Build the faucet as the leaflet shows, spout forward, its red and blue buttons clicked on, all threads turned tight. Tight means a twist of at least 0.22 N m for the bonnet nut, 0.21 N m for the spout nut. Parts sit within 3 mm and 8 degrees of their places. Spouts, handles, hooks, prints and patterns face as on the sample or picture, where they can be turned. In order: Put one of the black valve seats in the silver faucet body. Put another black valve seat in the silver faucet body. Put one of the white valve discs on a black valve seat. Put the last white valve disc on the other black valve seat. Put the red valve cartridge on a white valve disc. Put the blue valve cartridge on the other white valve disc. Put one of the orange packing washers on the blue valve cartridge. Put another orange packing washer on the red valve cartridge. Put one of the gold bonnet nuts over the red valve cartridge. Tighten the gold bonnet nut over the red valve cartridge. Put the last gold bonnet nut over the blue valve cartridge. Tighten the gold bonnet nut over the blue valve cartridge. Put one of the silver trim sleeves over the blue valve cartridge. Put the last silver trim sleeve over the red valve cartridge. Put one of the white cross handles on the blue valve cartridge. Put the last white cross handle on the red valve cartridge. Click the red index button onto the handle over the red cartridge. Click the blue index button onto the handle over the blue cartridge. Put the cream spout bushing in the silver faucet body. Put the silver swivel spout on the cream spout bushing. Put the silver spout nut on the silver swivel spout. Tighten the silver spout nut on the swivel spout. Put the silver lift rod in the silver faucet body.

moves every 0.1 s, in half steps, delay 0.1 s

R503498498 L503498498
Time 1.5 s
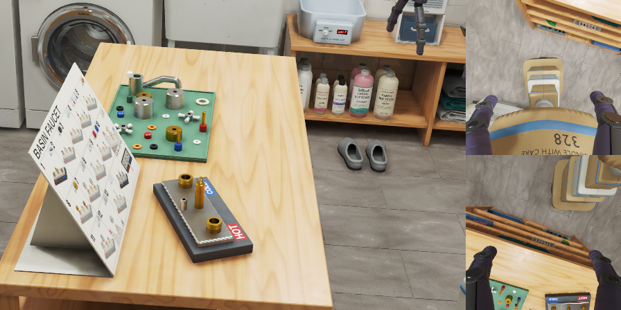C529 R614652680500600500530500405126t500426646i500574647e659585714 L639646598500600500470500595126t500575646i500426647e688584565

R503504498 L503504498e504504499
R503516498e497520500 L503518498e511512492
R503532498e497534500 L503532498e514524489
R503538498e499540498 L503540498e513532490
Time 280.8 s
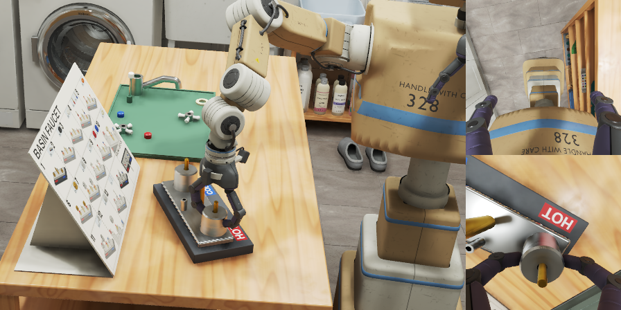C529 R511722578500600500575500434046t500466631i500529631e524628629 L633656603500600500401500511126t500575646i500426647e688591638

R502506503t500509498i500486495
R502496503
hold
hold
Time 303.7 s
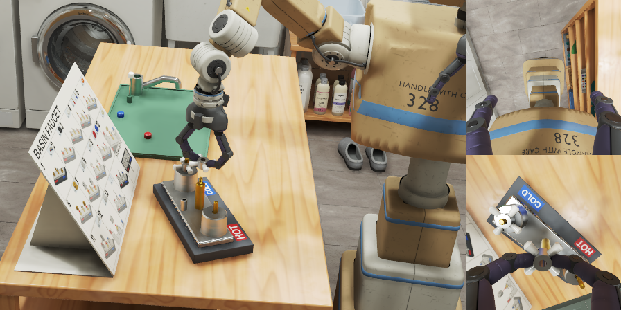C529 R505704595499600501590501456018t500481629i500516630e522614647 L633656603500600500401500511126t500575646i500426647e688591638

R534502409497488500500e527534417
R528508431497490500500e528526434
R522512456497494500500e521522454
R512506479498496501500
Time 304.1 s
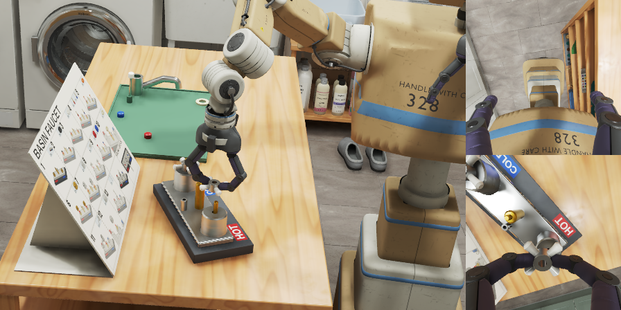C529 R511706580500600501593500463018t500481629i500516630e527619633 L633656603500600500401500512126t500575646i500426647e688591638

hold
hold
hold
Rt500510495i500483490
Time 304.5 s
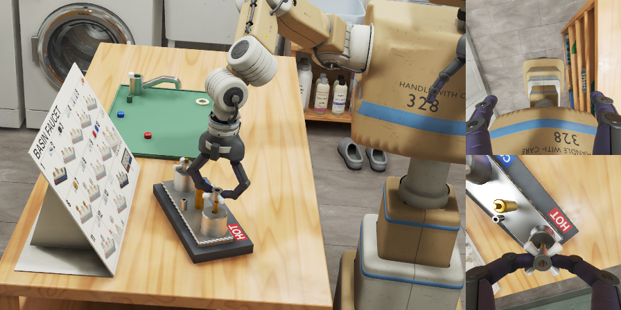C529 R511707579500600500593500464018t500481629i500516630e528620632 L633656603500600500401500511126t500575646i500426647e688591638

R501498502t500516491i500475483
R500500500500502500500t500518489i500472480
R500504500t500520488i500471479
R501506502
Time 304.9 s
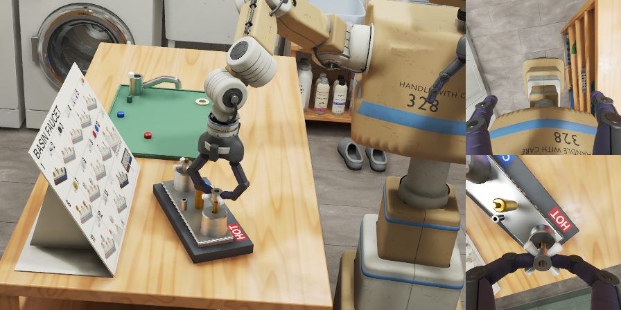C529 R511708578500600500593500463018t500482629i500516630e528620631 L633656603500600500401500511126t500575646i500426647e688591638

R502506503
R502506503i500470478
R502506503
R502508503
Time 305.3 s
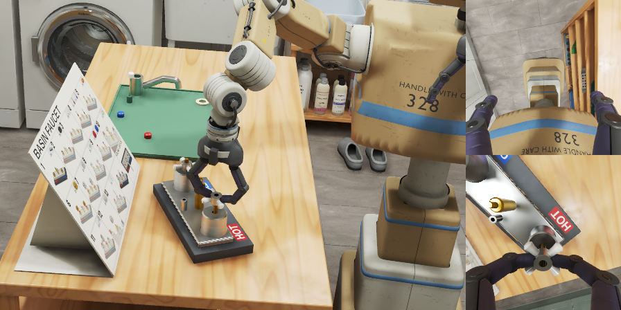C529 R511710578500600500593500463018t500482630i500517630e527621631 L633656603500600500401500511126t500575646i500426647e688591638

R501508502
R501508502
R501512502
R501516502
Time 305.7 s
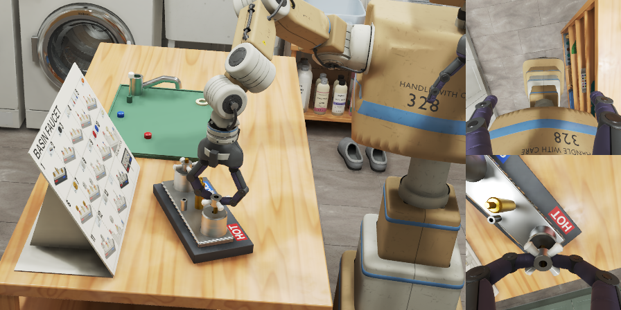C529 R511711578499600500593500463018t500482629i500517630e527622631 L633656603500600500401500511126t500575646i500426647e688591638

R501518502
R501516502
R501516502
R501516502
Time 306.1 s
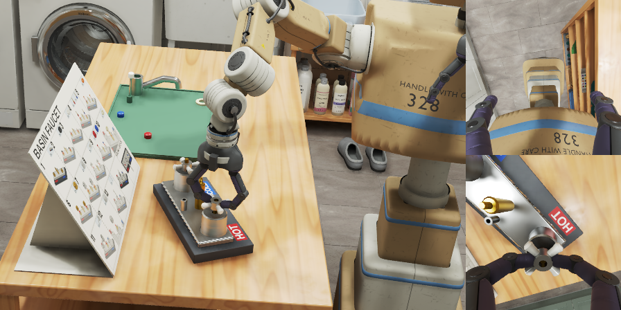C529 R511713578500600500593500463018t500482629i500517630e526623630 L633656603500600500401500511126t500575646i500426647e688591638

R501518502
R501518502
R501516502
R501516502
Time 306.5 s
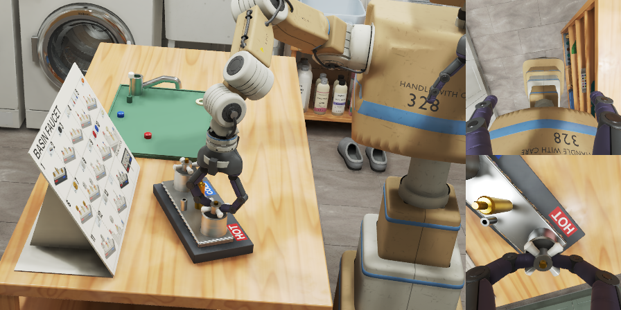C529 R511715578500600500593500463018t500482629i500517630e526624630 L633656603500600500401500511126t500575646i500426647e688591638

R501516502
R501518502
R501496502500500500500
hold
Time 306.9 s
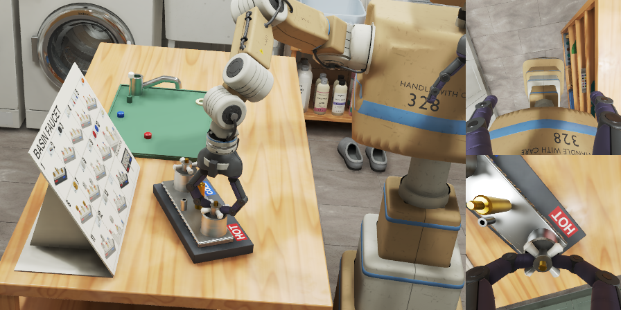C529 R511716578500600500593500463018t500482630i500517630e526625630 L633656603500600500401500511126t500575646i500426647e688592638

hold
hold
R501498502
hold
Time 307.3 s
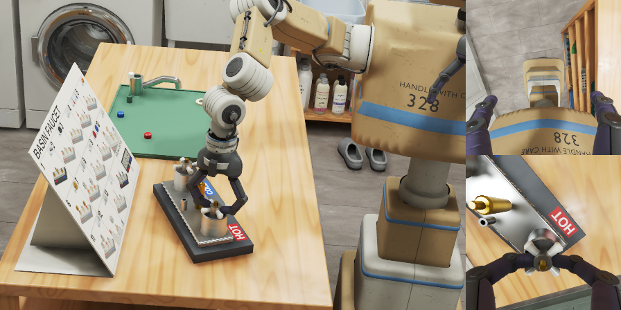C529 R511716578500600500593500463018t500482630i500517630e525624630 L633656603500600500401500511126t500575646i500426647e688591638

R502496503
hold
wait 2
R501498502500498500500t500515491i500476485
R501498502500496500500t500505497i500491496
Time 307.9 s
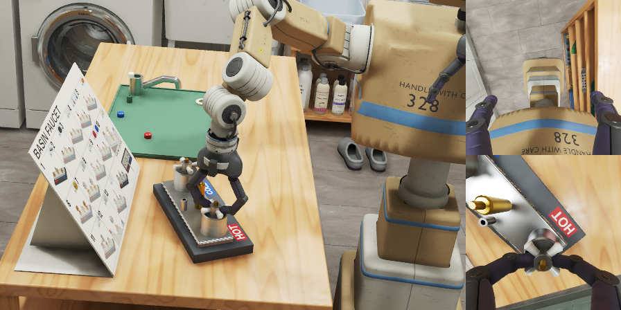C529 R511716578500600500593500463018t500482630i500517630e525624631 L633656603500600500401500511126t500575646i500426647e688591638

R501498502500494500500t500499500i500501500
R501498502500494500500t500497500i500503500
Rt500495500i500505500
R502498503500496500500t500492501i500507500
